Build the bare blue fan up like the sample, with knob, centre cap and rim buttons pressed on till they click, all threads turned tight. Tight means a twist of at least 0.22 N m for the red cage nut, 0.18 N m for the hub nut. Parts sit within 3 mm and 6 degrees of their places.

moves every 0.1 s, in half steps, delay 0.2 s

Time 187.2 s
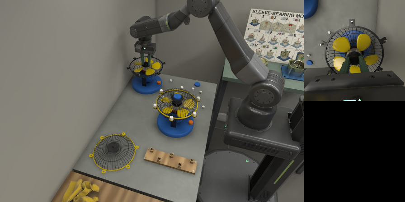C544 R487676508500600500411500546027e546569455

R504498500500562500500
hold
hold
hold
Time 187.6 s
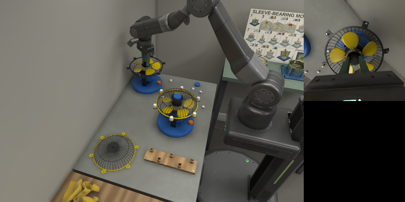C544 R487676509500600500447500585027e546569455

R504498500500502500512
hold
hold
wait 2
R502498498
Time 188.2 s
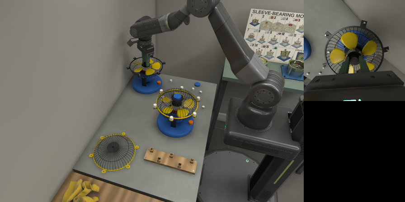C544 R487676509499600500449500586039e546569455

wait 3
R502484498
R500470496
R496464482
R492468465500498500500
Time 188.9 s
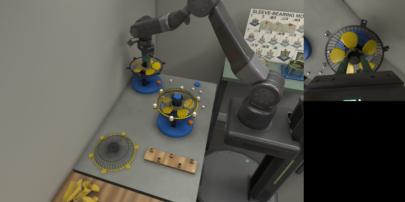C544 R487674509500600500449500586039e547568454

R483478435
R476492412500496500500
R471498399502496500500
R470498395500496500500
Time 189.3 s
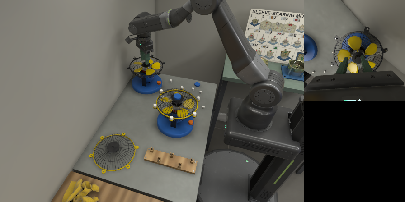C544 R484669499500600500448500585039e547564447

R470498395500496500500
R472498394500494500500
R472500394
R473500396498496500500
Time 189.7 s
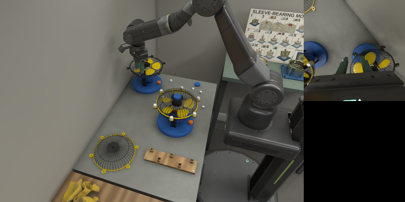C544 R478669477500600500445500584039e546562435

R471502397498496500500
R471506397500494500500
R471514397
R473520398500496500500
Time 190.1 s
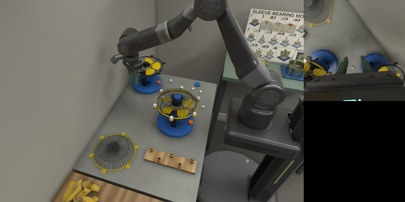C544 R471669455500600500442500582039e544561424

R473526400498496500500
R473530400498494502500
R473532400
R473534402500496500500
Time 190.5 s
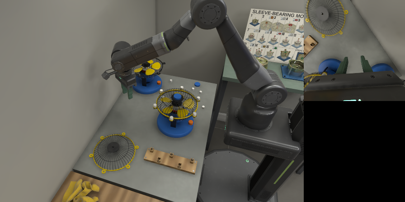C544 R465674433500600500439500580039e539565414

R473534402500494500500
R473534402
R473534402498496500500
R473534404498496500500
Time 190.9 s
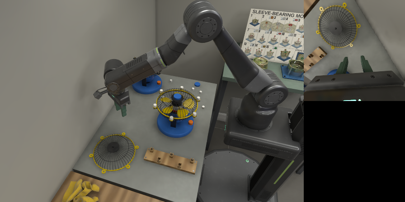C544 R459682412500600501436500577039e534571403

R474534410498496500500
R479532420500496502500
R486532447
R495530474
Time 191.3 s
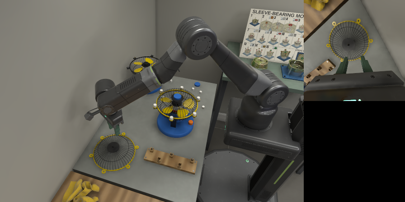C544 R453690392501600500434500575039e529580392

R499518494498500500500
hold
hold
hold
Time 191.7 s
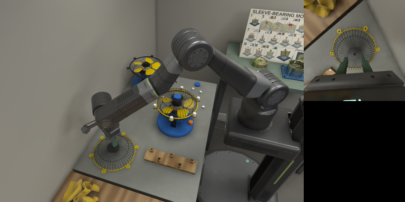C544 R451695386500600500434500575039e527583390

hold
hold
R502498504
hold
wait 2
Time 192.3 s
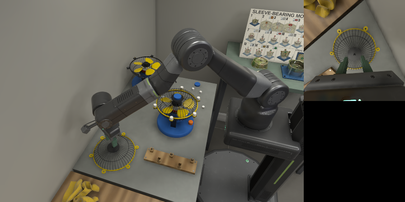C544 R451695386500600500434500575039e527583391

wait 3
R504520502500498500500
R504542502
R504548502
R502534502
R502516500
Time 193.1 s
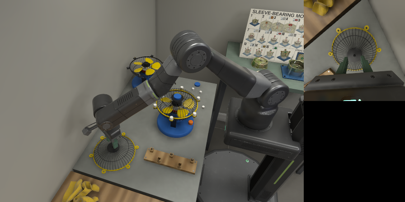C544 R451701386500600500433500574039e525587390

hold
hold
R502498502
R502498502500500502461
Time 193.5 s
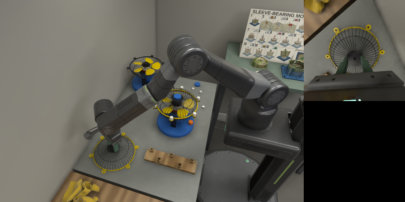C544 R451704386500600500433500574039e524588390

hold
hold
hold
hold
hold
